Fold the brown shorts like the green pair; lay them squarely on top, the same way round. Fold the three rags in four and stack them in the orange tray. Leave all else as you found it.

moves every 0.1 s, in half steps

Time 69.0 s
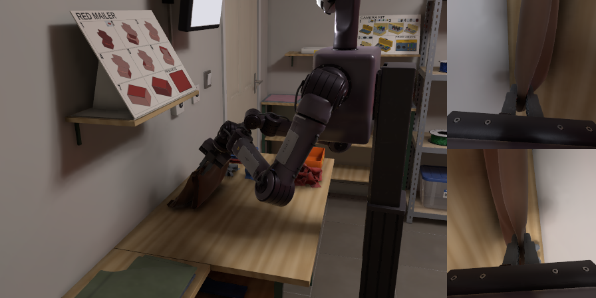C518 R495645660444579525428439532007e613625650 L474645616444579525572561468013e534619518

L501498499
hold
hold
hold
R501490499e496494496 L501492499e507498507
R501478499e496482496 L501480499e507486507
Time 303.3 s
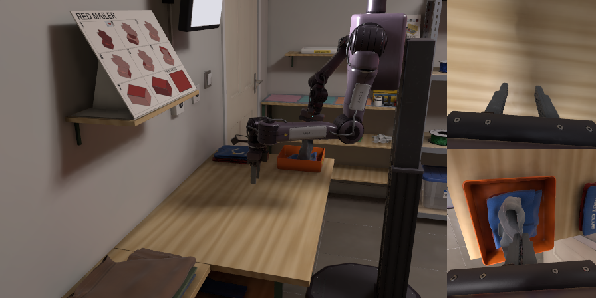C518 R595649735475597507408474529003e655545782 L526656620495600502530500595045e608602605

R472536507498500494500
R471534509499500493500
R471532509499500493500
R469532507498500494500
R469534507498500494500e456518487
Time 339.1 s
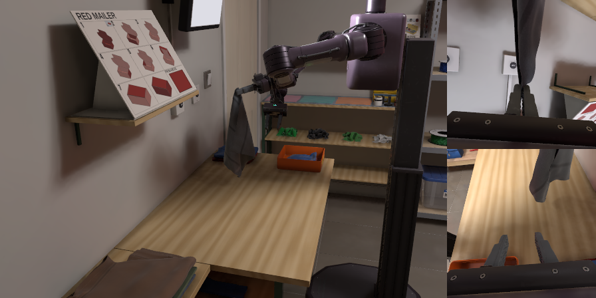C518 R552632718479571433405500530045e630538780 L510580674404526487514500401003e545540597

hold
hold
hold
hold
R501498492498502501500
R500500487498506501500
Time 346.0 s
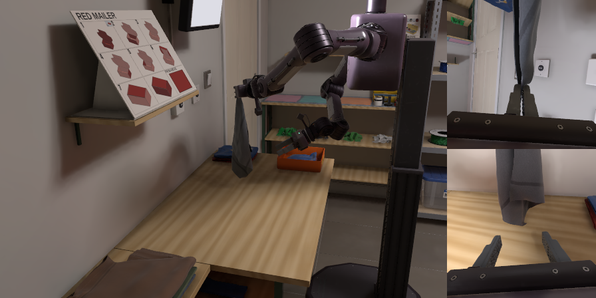C518 R552642667412547503504500600069e626592737 L513580673467526591406500466003e564522551

L505496503500518500500
L506500501500516500500
L504500499498516501500e497510503
L503498500498514501500
L503496500500512500500
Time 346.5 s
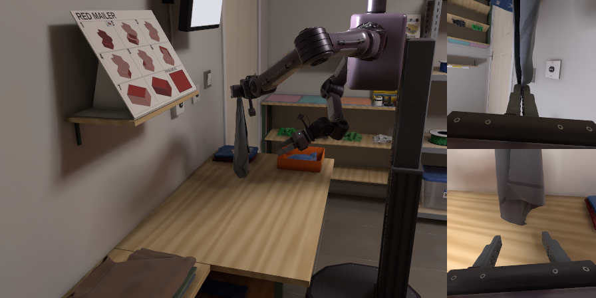C518 R552643667412547503504500600069e626592737 L513580673481526595402500481003e564525551

L504496502500510500500e494506505
L504498502500508500500e497510503
Le497508503
L504498502500502500500
L504498502
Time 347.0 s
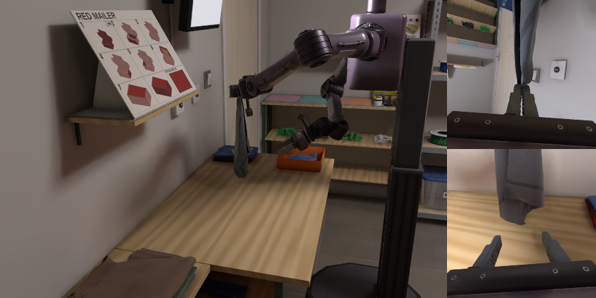C518 R552642667412547503504500600069e626592737 L513580673487526596401501487003e564526551

hold
hold
hold
hold
L504498505
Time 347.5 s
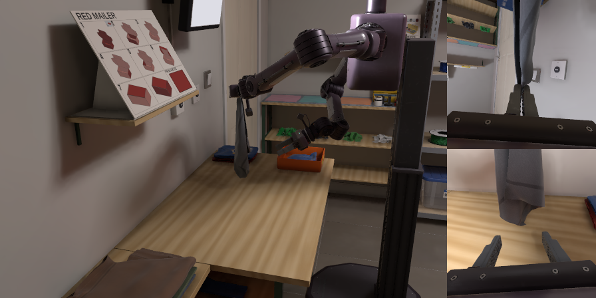C518 R552642667412547503504500600069e626592737 L513580673487526596401501487003e564526551

L505498506
L504498505
hold
hold
hold
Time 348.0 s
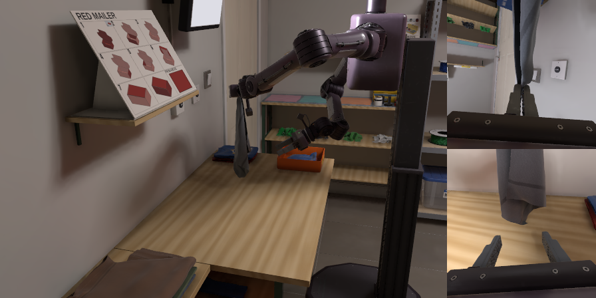C518 R552642667412547504504500600069e626592737 L513580673487526596401501487003e564526552

hold
hold
hold
hold
hold
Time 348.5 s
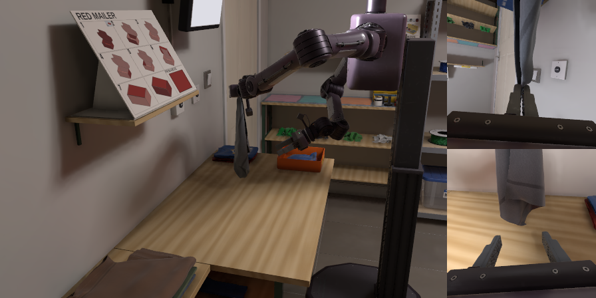C518 R552642667412547503504500600069e626592737 L513580673487526596401501487003e564526552

hold
hold
hold
hold
hold
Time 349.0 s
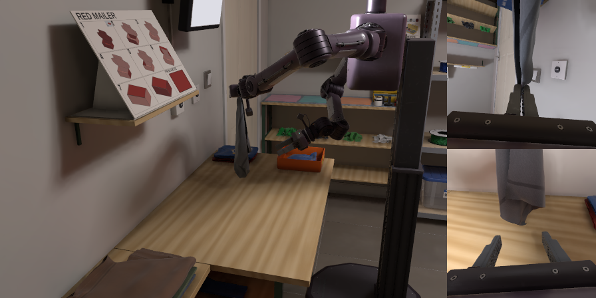C518 R552642667412547503504500600069e626592737 L513580673487526596401501487003e564526552

hold
hold
hold
hold
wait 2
L504498502501498502500
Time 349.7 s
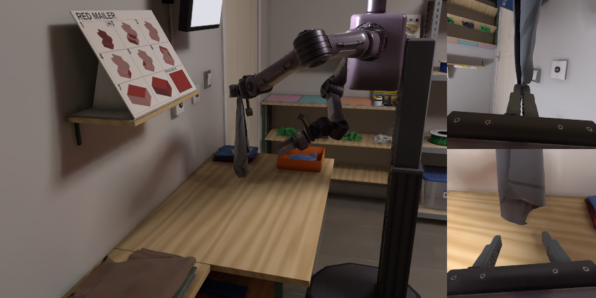C518 R552642667412547503504500600069e626592737 L513580673487526596401501487003e564526552

L504498502501494502500
L504498502500492500500
L504498502500490500500
L504498502500486500500
L503498500500484500500
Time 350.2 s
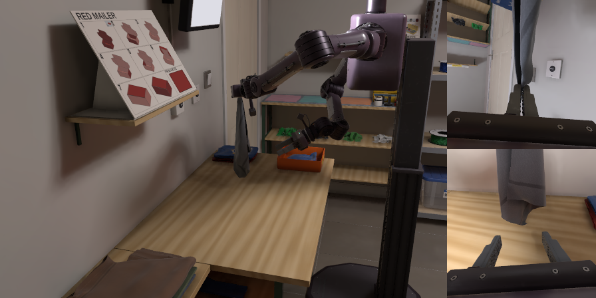C518 R552642667412547503504500600069e626592737 L514580674480525595402500479003e565527550

L503498500498482501500
L504498502498480501500
L504498502500476500500
L503498500500474500500
L501500502500474500500
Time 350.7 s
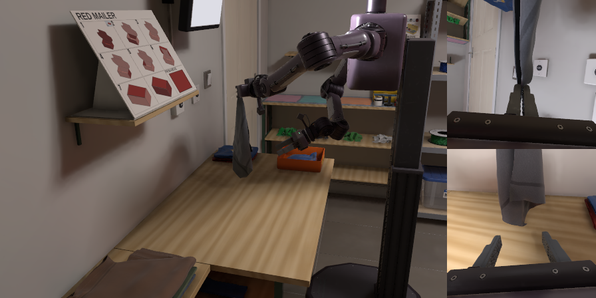C518 R552642667412547503504500600069e626592737 L514580674462526589408500460003e566528549

L501498502500472500500
L504498502500472500500
L504498502500472500500
L503498503500472500500e478504523
L501498502500474500500
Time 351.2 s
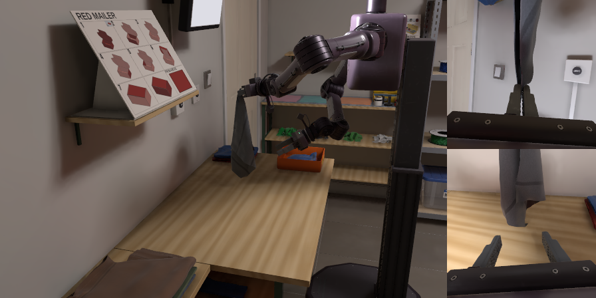C518 R552642667412547504504500600069e626592737 L514580673440526576422501438003e563530552

L504498502498476501500
L504500502498476501500
L503500500500478500500
L503498500500480500500
L504498502501482502500
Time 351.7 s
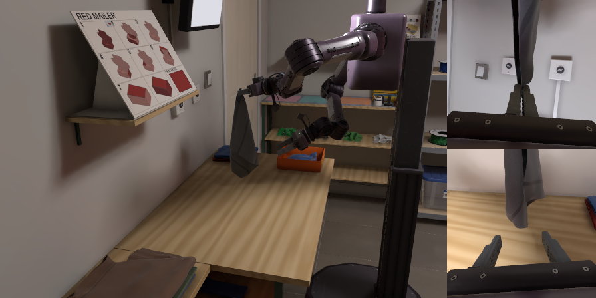C518 R552642667412547503504500600069e626592737 L513580673424527559439500421003e558533559

L503498503501484502500
L501498502500486500500
L504498502498486501500
L504498502498488501500
L504500502500490500500
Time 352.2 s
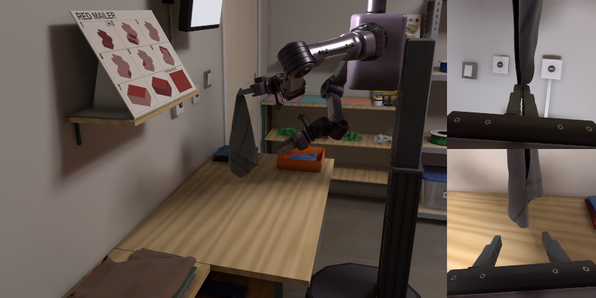C518 R552642667412547504504500600069e626592737 L513580674416526548450500413003e554536566

L503498500500492500500
L504500499500494500500
L504500499500496500500
L503498500
hold
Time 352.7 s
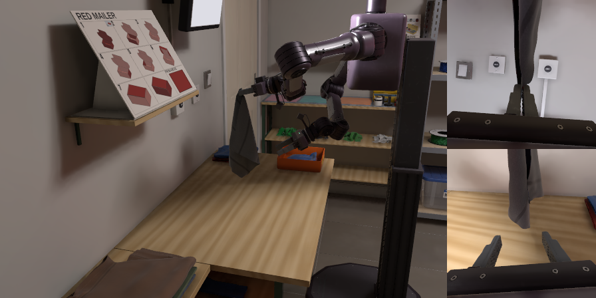C518 R552642667412547503504500600069e626592737 L513580673414526545454500411003e552536569

hold
hold
hold
hold
R494498505501498504496
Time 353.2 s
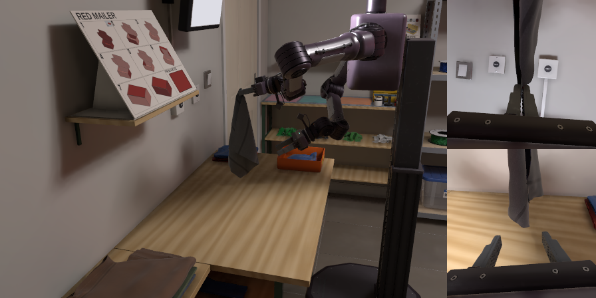C518 R552642667412547503504500600069e626592737 L513580673414526545454500411003e552536569

R484496508499496508485
R475494513499494511500
R467494517499492514473
R463496518500490516500
R463494518500490516481e486484517
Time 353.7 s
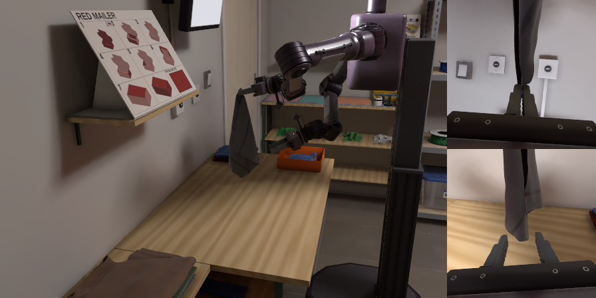C518 R544642671407537498498500600041e625589741 L513580674414527545454500411003e552536569

R467494517499492514500e485484513
R473494514499494511496
R482496510501496507500
R489496506499496506500
R495498504
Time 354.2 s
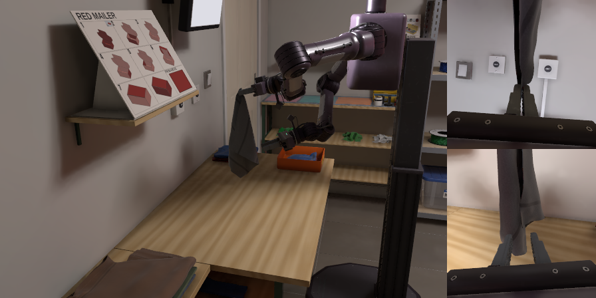C518 R537641674404529493493500600030e622587743 L513580674414526544454500411003e552536569

hold
hold
hold
hold
hold
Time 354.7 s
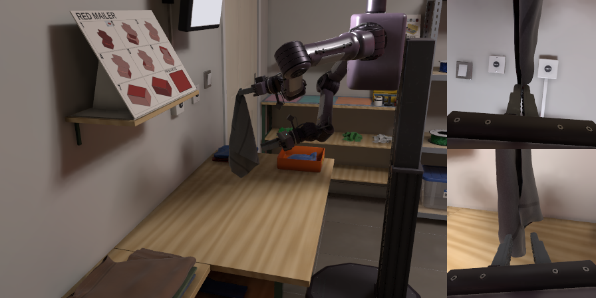C518 R537641675404528492492500600030e622586743 L513580674414526545454500411003e552536569

hold
hold
R498500501
R493502501
R487502500
R483502498
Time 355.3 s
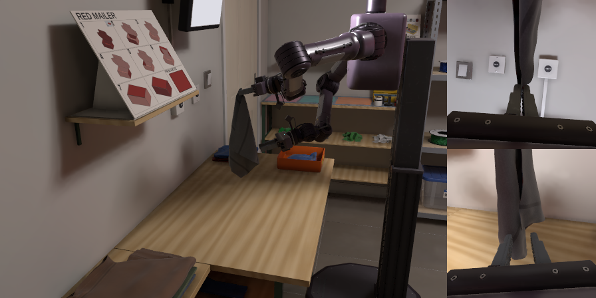C518 R534641674404528492492500600030e622586743 L513580674414526545454500411003e552536569

R480504501
R480502501
R478500502
R481498502
R484496503
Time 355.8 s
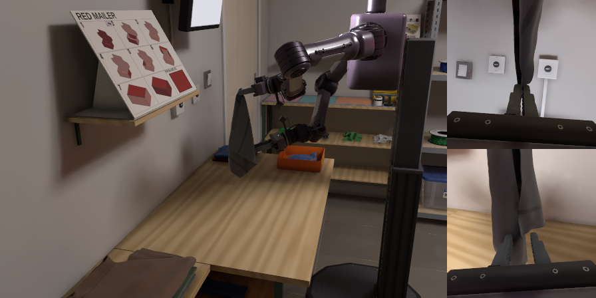C518 R528642675404528492492500600030e620586741 L513580673414527545454500411003e552536569

R487496503e486494499
R490496503
R493496504
hold
hold
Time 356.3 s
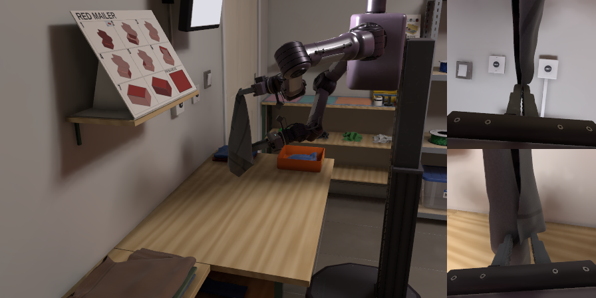C518 R525641675404528492492500600030e618585741 L513580674414526545454500411003e552536569

hold
R503498500
hold
R504498502
hold
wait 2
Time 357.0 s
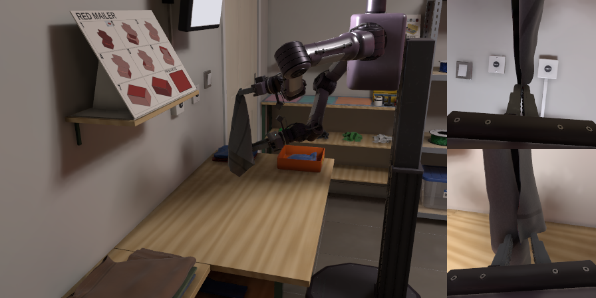C518 R525641675404528492492500600030e618585742 L513580674414526545454500411003e552536569

hold
hold
hold
R500498503500504500500
R498496504502506499500
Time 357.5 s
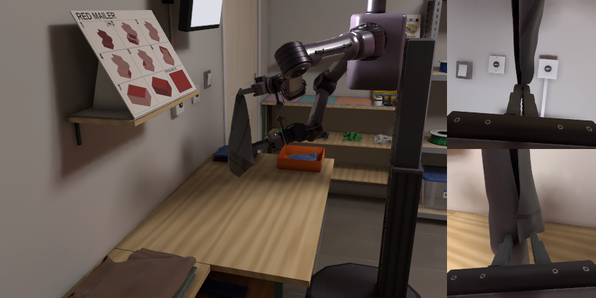C518 R525641676404528494494500600030e618585741 L513580674414526545454500411003e552536569

R497496505500510497500
R494494508499514496500
R494494508499514496500
R494494508500512497500
R495496507500510497500
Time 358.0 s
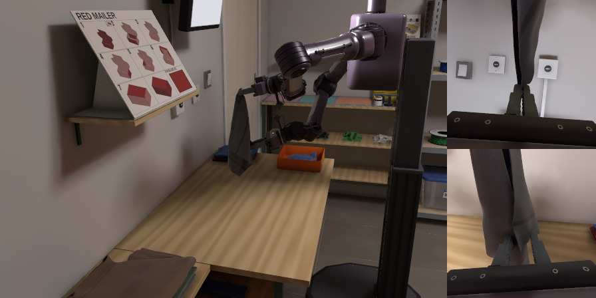C518 R523640678405532505505500600030e618587738 L513580673414526545454500411003e552536569

R500496503500508497500
R501498502
hold
hold
hold
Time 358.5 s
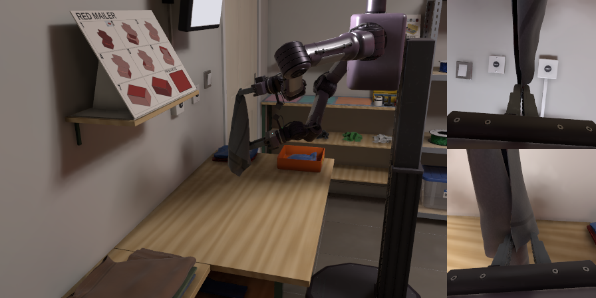C518 R522640678406533507508500600030e617587736 L513580673414526545454500411003e552536569

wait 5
R503498500500500500492
R503498500500500500484
R502498499
R503498497
hold
R503498500
hold
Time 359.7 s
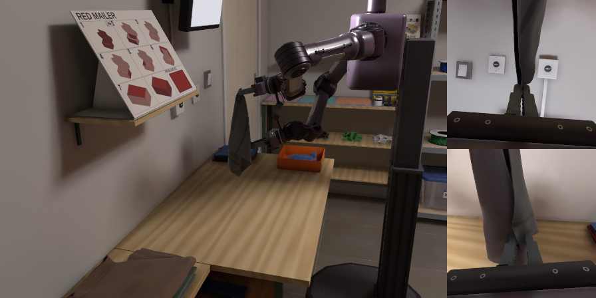C518 R523640677406533507508500600014e617587736 L513580673414526545454500411003e552536569

hold
hold
R503498500500500500494
hold
hold
